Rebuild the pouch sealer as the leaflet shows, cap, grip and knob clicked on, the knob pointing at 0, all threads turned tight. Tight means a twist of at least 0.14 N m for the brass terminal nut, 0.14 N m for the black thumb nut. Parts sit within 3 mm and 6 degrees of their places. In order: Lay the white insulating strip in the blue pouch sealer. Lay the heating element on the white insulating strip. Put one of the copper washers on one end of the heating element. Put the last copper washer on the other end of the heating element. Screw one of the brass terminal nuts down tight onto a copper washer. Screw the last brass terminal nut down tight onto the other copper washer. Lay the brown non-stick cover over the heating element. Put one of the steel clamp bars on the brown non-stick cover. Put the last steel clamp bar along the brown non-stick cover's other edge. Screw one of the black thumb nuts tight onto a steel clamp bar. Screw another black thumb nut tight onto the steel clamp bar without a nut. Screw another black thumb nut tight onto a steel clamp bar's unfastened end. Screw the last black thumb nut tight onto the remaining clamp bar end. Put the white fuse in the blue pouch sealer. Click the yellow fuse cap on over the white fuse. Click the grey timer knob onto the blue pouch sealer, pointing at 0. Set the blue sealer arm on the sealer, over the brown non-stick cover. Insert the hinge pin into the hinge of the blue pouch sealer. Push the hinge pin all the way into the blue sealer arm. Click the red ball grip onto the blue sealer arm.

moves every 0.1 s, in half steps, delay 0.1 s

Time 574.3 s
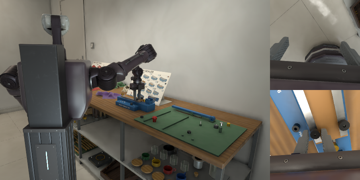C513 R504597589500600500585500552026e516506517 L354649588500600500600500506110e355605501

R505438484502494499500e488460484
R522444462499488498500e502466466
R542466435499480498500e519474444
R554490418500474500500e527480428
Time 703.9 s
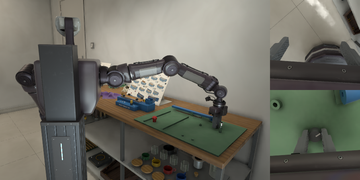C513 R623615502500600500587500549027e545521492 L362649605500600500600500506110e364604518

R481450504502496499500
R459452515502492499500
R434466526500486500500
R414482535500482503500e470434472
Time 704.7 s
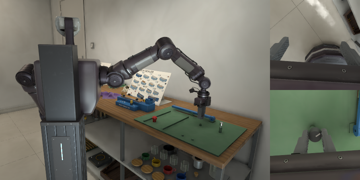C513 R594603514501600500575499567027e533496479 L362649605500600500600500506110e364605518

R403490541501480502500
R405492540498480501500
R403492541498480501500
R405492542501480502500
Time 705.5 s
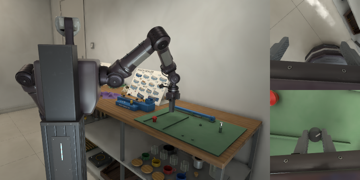C513 R555600532500600500553500585027e527489473 L362649605500600500600500506110e363604518

R412490552500478500500
R412490556501478502500
R414492558501478502500
R415492560500478500500
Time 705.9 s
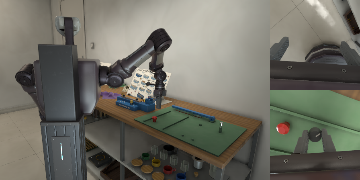C513 R536598544500600500538500593027e530492478 L362649605500600500600500506110e363604518

R419490562500480500500
R419490566500480503500
R423490568501478502500e510512582
R425490570500478500500e496500590
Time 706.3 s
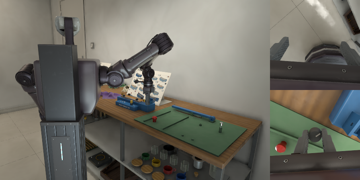C513 R518596558500600500523500597027e534495493 L362649605500600500600500506110e363604518

R426490571500478500500e481490593
R427490573503478500500e467482591
R425488574503478500500e456478586
R425488574501478502500e451484585
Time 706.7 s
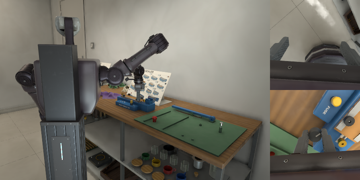C513 R502595574501600500506500600027e527491513 L362649605500600500600500506110e364604518

R424490573501478502500e457502583
R427490573501478502500e466518582
R429492572501478502500e466528582
R429496569503478500500e462532580
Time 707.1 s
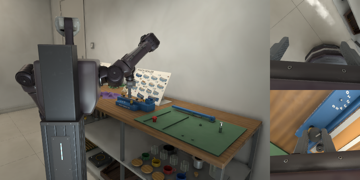C513 R484593592500600499487501599027e518494530 L362649605500600500600500506110e364605518

R441518555502482499500e467540571
R457538539500488500500e474540559
R478540521501494502500
R492530506
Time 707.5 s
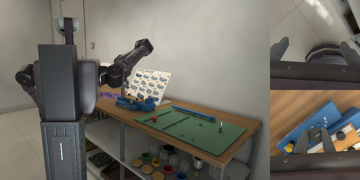C513 R474598601500600499478501598027e512501542 L362649605500600500600500506110e364604518

R500514497
R500504497
hold
hold
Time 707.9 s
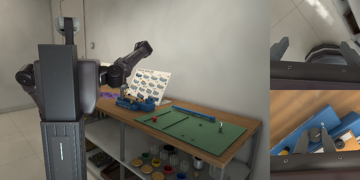C513 R474602601500600500478500597027e512502543 L362649605500600500600500506110e364604518

hold
hold
R500496497
hold
hold
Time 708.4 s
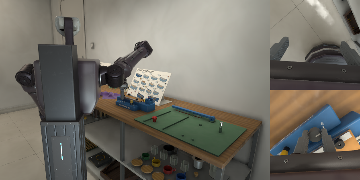C513 R474601601500600500478500597027e513502543 L362649605500600500600500506110e364604518

hold
R499500498500502500500
R500502500499504498500
R500506500
R500510497
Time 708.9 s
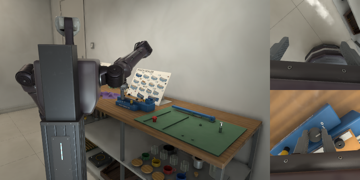C513 R474602602500600499479501598027e512502543 L362649605500600500600500506110e364604518

R499514496
R499516496
R499518498
R499522498
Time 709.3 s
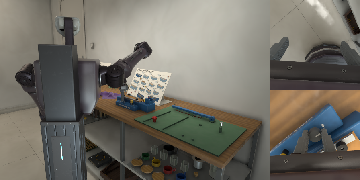C513 R474606601500600500479500598027e512504544 L362649605500600500600500506110e364604518

R500524497502500499500
R500520497
R500520497
hold
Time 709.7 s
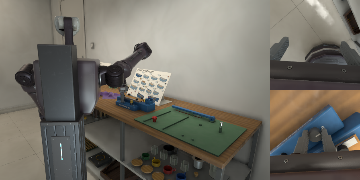C513 R474608601501600501479499598027e512505545 L362648605500600500600500506110e364604518

R500520497
hold
hold
R500512497
R500504497
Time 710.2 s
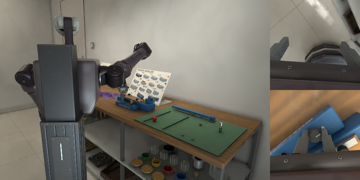C513 R474608601501600501479500598027e512505545 L362649605500600500600500506110e363604518

R500498497
R500492497
R500490497
hold
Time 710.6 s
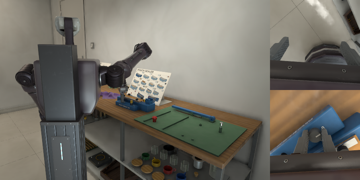C513 R474608601500600500479500598027e512505545 L362649605500600500600500506110e364605518

hold
R500490497500500500510
R500490497500500500509
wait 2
R499492498
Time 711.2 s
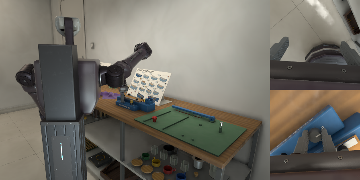C513 R474607601500600500479500598036e512504544 L362649605500600500600500506110e364604518

hold
R499490498
R499472498
R508456494500496500500
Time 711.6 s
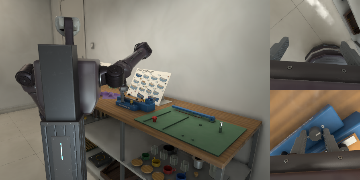C513 R475605601500600500479500598036e512503544 L362649605500600500600500506110e364604518

R524448485500488500500
R548452475500480500500
R568466465500470500500
R581476461500464500500e545500450
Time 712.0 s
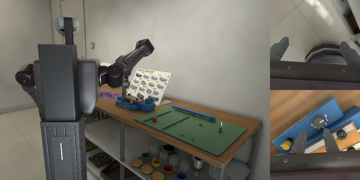C513 R484595597500600500465500594036e519498534 L362649605500600500600500506110e364604518

R583480462500462500500
R583480462499462498500
R581478461499462498500
R579478459499462498500e522494449
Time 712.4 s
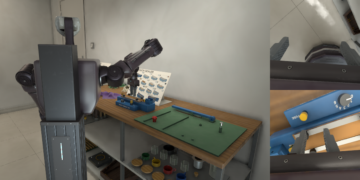C513 R501591590500600500442500582036e529499521 L362649605500600500600500506110e364604518

R582480460499462498500e514486448
R583480462500464500500e506480451
R582480460500464500500e500476456
R582482460500462497500
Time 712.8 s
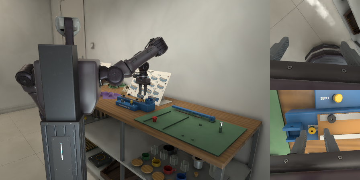C513 R519587582499600500422499562036e531496509 L362649605500600500600500506110e364604518

R582486460500462497500
R581490461499462498500
R582490460499462498500
R582492460499462498500
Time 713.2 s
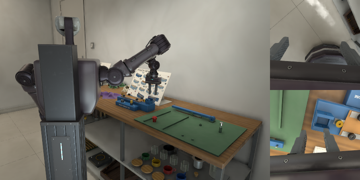C513 R540584573500600500406500534036e533494500 L362649605500600500600500506110e364604518

R581494461500462500500
R581496461500462500500
R582498460500462497500
R582502460500462497500
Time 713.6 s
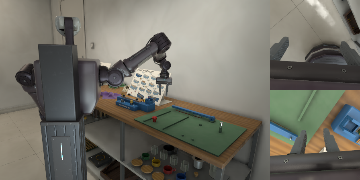C513 R556584566500600500400500509036e532492496 L362649605500600500600500506110e364604518

R582504460500462500500
R581506461500462500500
R581508461499464498500
R581508461499464498500
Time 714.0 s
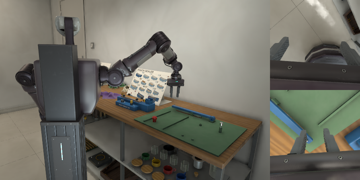C513 R575586558500600500402500481036e531492498 L362649605500600500600500506110e364604518

R582508460500462500500
R581508461502462499500
R581508461502462499500
R578508461499464498500
